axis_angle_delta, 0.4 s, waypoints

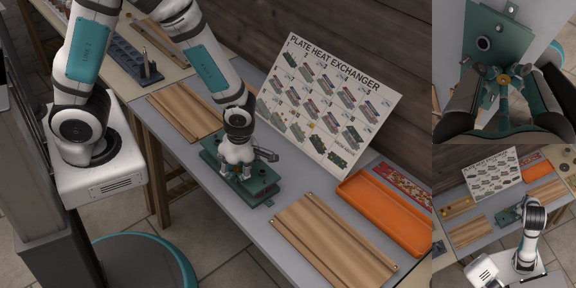R 415 -105 83, 9 9 -99, -95 32 -6, 21, tips 0 -19 146, 18 -5 146, 11 15 145, -11 15 145, -18 -7 147. Base. Camera 50 -701 886, 31 63 -71, 90 -43 2

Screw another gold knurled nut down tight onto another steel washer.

position: 0.1 0.1 0.5; rotation: -0.09 -0.09 0.99 34.3; gripper: 2.4; thumb: 0.0 -0.3 0.0; index: 0.2 -0.1 0.0; middle: 0.1 0.1 0.0; ring: 0.0 0.0 -0.1; little: -0.1 -0.1 -0.1
base: 0.0 0.0 0.0
